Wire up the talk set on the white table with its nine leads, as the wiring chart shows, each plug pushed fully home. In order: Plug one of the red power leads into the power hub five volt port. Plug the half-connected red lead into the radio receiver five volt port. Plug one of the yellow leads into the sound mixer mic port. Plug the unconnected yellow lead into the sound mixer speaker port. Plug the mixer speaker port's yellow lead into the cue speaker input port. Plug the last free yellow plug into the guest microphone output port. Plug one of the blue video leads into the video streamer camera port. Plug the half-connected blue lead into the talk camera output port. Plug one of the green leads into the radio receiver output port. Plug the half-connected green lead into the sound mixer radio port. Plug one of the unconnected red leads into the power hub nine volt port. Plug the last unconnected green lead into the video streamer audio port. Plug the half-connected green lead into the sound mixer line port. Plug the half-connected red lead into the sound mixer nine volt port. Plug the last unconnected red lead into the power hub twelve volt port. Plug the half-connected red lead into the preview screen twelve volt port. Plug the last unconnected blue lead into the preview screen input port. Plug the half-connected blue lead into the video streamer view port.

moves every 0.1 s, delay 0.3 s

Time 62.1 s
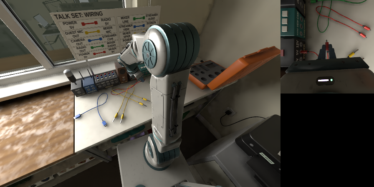C549 R503614385542587525551500414010e515523302

R441506488500471501500
R441506488500471500500
R441506488500472500500
R441506488500472501500
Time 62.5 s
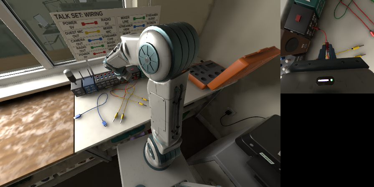C549 R480613381531587539579499438010e512522298

R442505487500472501500
R442505487500472500500e490505512
R441506488500472500500
R442506489499472501500
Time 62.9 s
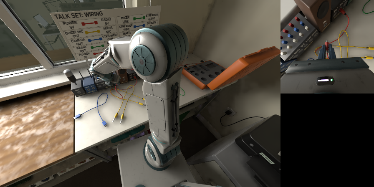C549 R456615376514587548597499474010e509523299

R443506488499472501500
R450508490500476501500
R460512494500481501500
R475516498500488501500
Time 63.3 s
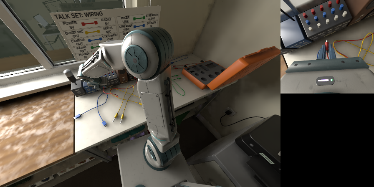C549 R432617371494587549599499514010e504526305

R488518501
R496513502500498500500
hold
hold
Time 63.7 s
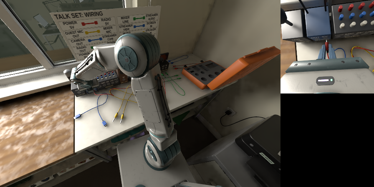C549 R415622368480587545591500540010e498530311

hold
hold
R500500501500501500500
R500500503
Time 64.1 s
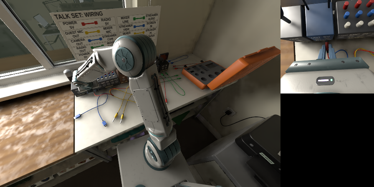C549 R414625369480587545591500542010e496531313

R499500505
R499499506
R498499506
R498499506
R497499507
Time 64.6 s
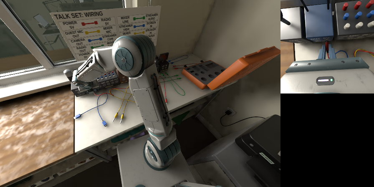C549 R414625370480587545591500541010e496531314

R497500508
R496500509
R496500508
R498500505
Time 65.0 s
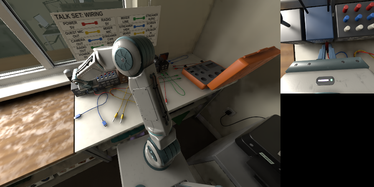C549 R413625372481587544591499541010e495532315

R500501501500500500500
R500500501501500501500
hold
hold
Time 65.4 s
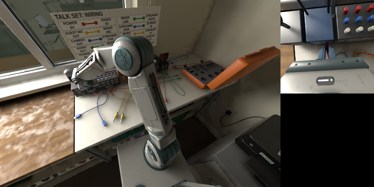C549 R413625372481588544591499541010e495533316

hold
hold
R500500500500500500500
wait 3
R500500500500500500515
R500500500500500500507
hold
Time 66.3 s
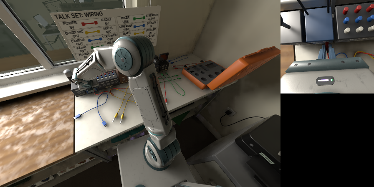C549 R413625372480588544591500541010e495532315

R500500500
hold
hold
hold
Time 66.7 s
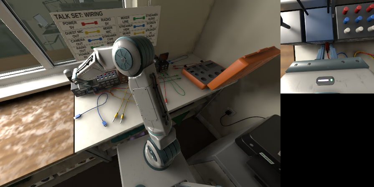C549 R413625372480588544591500541017e495532315

R502493497501500501500
R504482491
R511476482501493501500
R519480475501482500500
R525488471500474500500
R526494470500470500500
R524498472500470500500
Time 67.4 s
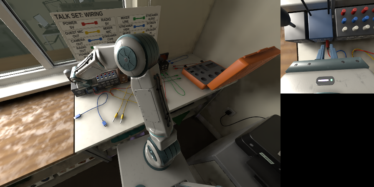C549 R415620368478587544590500545017e499529311

R523498475501472500500
R521499478500474500500e522494482
R520499479500476500500e515495480
R519499479500476499500e509495477
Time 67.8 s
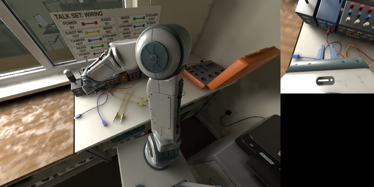C549 R425616356462587533566500575017e514522300

R519499479500476499500e501496472
R520500479500474499500e492497468
R520501478500472500500e486498469
R520500479500470500500e489499481
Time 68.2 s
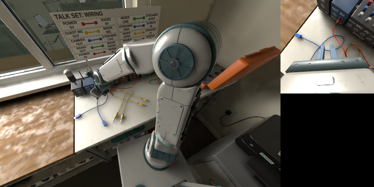C549 R433616347454587519536499593017e521520291

R520500479499468501500e498500495
R521501482499467500500
R520503484500467500500
R518503486500467500500
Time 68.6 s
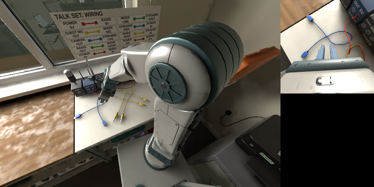C549 R441616338450587500498498600017e517519280

R518504487500467500500
R518503488500467500500
R518503487500467499500
R517503488500468499500
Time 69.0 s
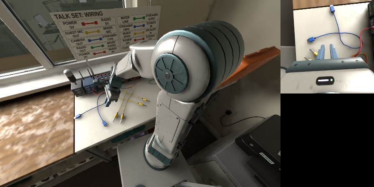C549 R449617332455587478453498588017e520519286

R517504488500469499500
R514503490500474500500
R511502493500481500500
R506501496500490500500
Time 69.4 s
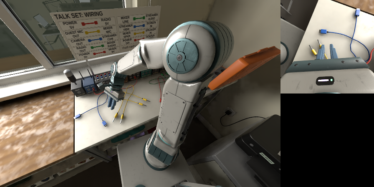C549 R456619327470587461419499558017e527521297

hold
hold
hold
R500510500499499499505
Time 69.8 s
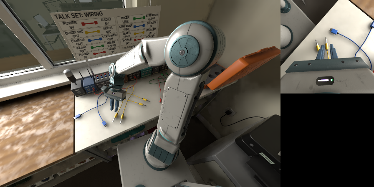C549 R461619324483587454406498533017e529522303

R501521499
R501528499
R501527498499500500500
R501523499
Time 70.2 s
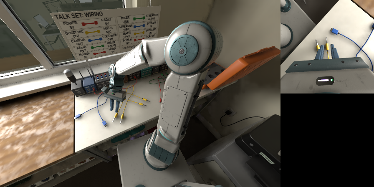C549 R461622324484587453405500532022e529523305

R501517500
R500509499
hold
hold
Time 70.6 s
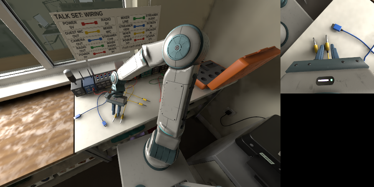C549 R461633323484586452405500532022e530527315

hold
R500499500500500499478
hold
R500500500500500500500
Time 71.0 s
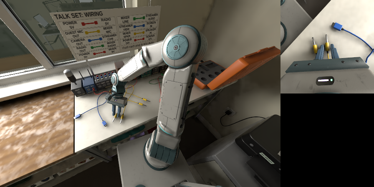C549 R461634323484586452405500532022e530528317

hold
hold
hold
R500493500
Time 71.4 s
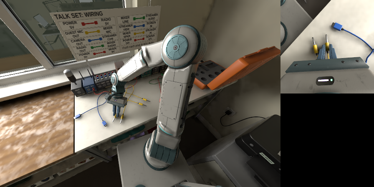C549 R461634323485586452405501532013e530528317

R500480501
R500463501
R500447501
R499439502500503500500
R497437505500507500500
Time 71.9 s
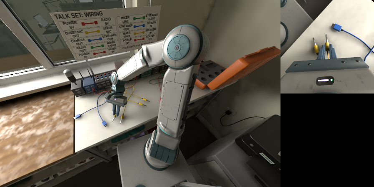C549 R461631323484586452405500532013e530527314

R494450510499515500500
R490473517499524500500
R489493522499531500500
R488505524500533500500
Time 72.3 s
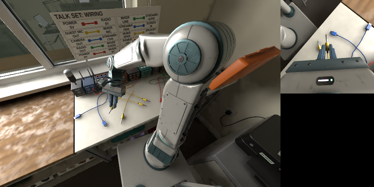C549 R461607324482587454407500536013e524520291

R488509523500533500500
R487510524500533501500
R488510524501534500500
R488510524501534500500e487500487
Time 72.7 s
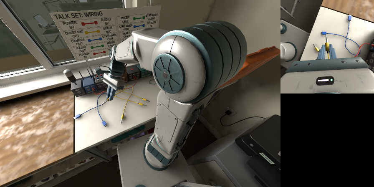C549 R456601332466587463427501569013e519519283

R488510524501533500500e487500488
R488510524501533500500
R488510523501533500500
R488510523501533500500
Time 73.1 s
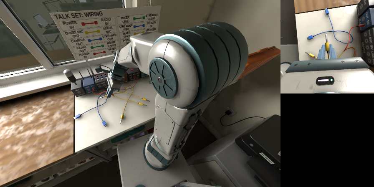C549 R451606341453587483467501594013e517519280

R488510524501533500500e484502495
R488510524501533500500e466506487
R487510524501533500500
R488510524501533500500
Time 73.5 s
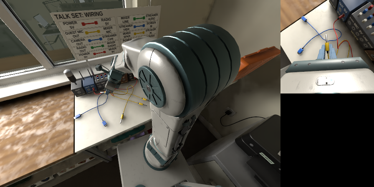C549 R446610351450587506513500599013e513519278

R489509524501533500500
R488509524501533500500
R488511522500531500500
R489513520500528501500
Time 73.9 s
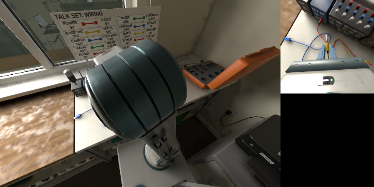C549 R441614361459587529557500582013e496523271

R492516516501520501500
R495520511501511500500
R498517507
R500509503
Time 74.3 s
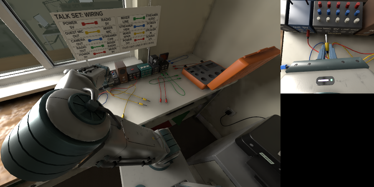C549 R436619370475587543586500550013e471537264

hold
hold
hold
R499500500
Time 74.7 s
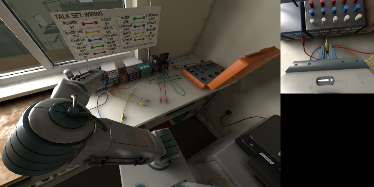C549 R435626373480586546591499542013e463542266

R497502500
R495503501499500501500
R495503502
R497501504
R497500505
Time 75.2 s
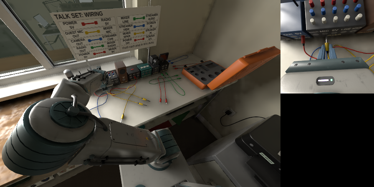C549 R434626373479586546591499542013e463542266

R497500505
R497501506
R497500504
R497500505500500500500
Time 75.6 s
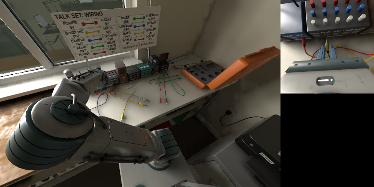C549 R433626374479587545591500542013e462543268

R497500505
R497500506
R497500506
R497501506
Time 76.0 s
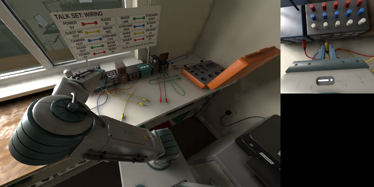C549 R432626376479586546591500541013e461543269

R496501506
R496501507
R495501508
R496501508
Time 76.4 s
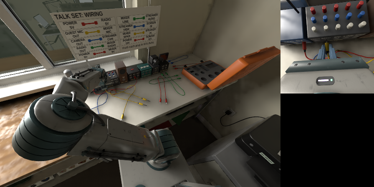C549 R431626378479587545591500541013e460544271

R496501508
R496501507
R496500508
R495500508
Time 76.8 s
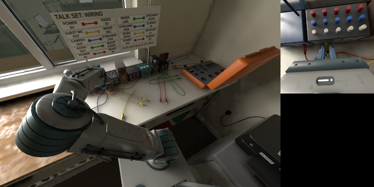C549 R430626380479587546591500541013e459545272

R499501501500500500500
R499501501501500501500
hold
hold
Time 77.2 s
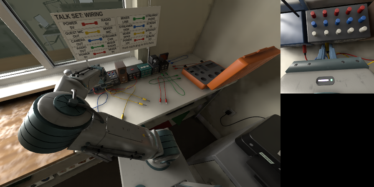C549 R430626381480587544591500542013e458546274

hold
hold
R500500500
hold
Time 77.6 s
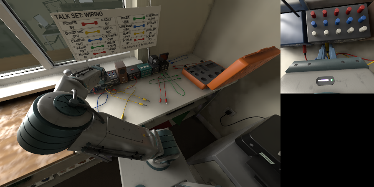C549 R430626380479587545591500542013e459545273

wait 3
R500500500500500500515
R500500500500500500507
hold
hold
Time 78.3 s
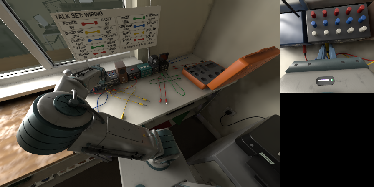C549 R430626380479587545591500542013e459545272

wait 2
R502494498
R504483492501500500500
R511477486500506501500
R521481483498517503500
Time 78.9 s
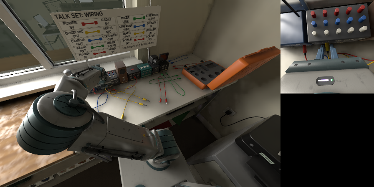C549 R430627380479587545591500542020e459545272

R528489483496526505500
R531496484496530506500
R531499486496531506500
R531501487497532506500
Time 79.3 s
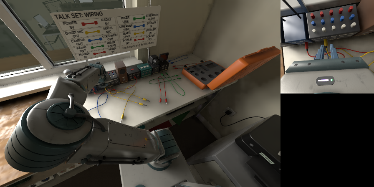C549 R435619375482587546595502532020e461544265

R532501487498532507500
R532501486499532507500e485524484
R532501486499532507500e484526486
R531501486500532505500e483527489
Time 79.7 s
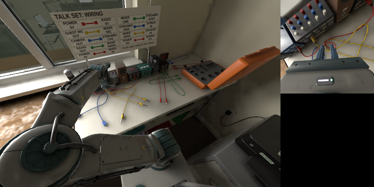C549 R447618369495588547599512489020e457550255

R532501487500532504500e482528493
R533501486500532502500
R533501486499532499500
R533500486498533497500
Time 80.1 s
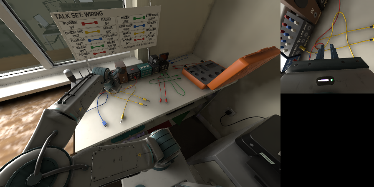C549 R460618364507589545582520447020e451560249

R533501486496533495500e480529517
R534501485495532495500e486517522
R534501485494532495500e491505525
R534500486493532496500
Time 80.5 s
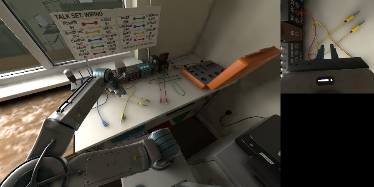C549 R474619358527589537550520416020e443572249

R533501486493532496500e495497534
R532501486493531497500e499492535
R529500487493528498500e500493534
R522500490494522499500
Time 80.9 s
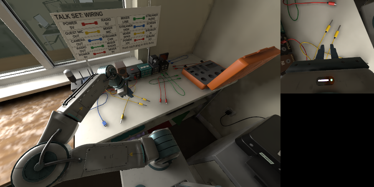C549 R487619352544589513508510401020e439576259

R513501493496514499500
R506500497
R502500499500501500500
hold
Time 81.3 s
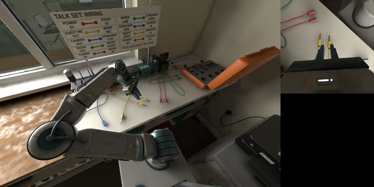C549 R499619347547587487470502405020e438574273

R500500500
R499506500500500500506
R499517499
R500526499499501500500
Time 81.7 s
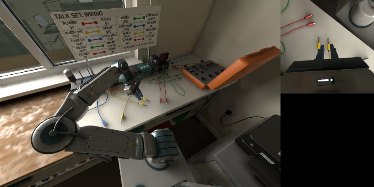C549 R501619346547587483465501406020e438574275

R500530499499501500497e499501501
R500527499e502494500
R499521499
R499514500
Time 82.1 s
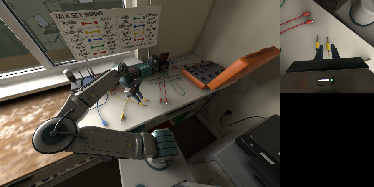C549 R500625346547587482464500407026e437577275

hold
hold
hold
R500500500
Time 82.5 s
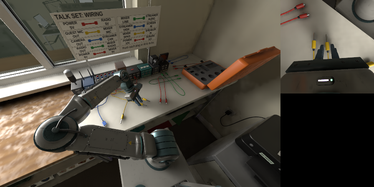C549 R500635345547587482464500407023e437576276

R500500500500500500478
hold
hold
hold
hold
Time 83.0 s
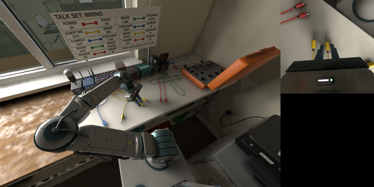C549 R500635345546587482464500407014e437577276

hold
R501493500
R501480500
R499464501500498500500
R497450502500495500500
R493454506500488500500
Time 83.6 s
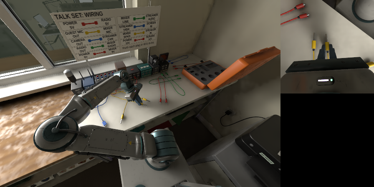C549 R500633345546587482464500407012e437576275

R487474512500478500500
R481493517500470499500
R479501518500467499500
R479502517500466500500
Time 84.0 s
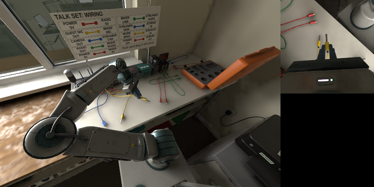C549 R498616347548587488475500403012e441568272

R479503517500466501500e514486478
R479503517500467500500
R479503518501467500500
R480502518501467500500
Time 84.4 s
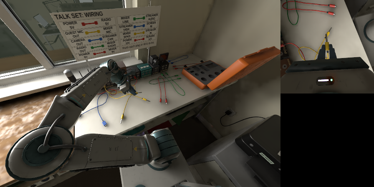C549 R490616354549587510521500402012e446562262

R480503517500467501500
R479503517500467500500
R479502517500467500500
R480502517500467500500
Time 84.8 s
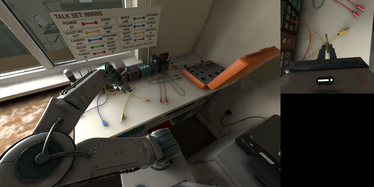C549 R481616361539587532563500423012e453555256

R479503517500467501500
R479503517501467501500
R479502517501467500500
R480502517500467500500
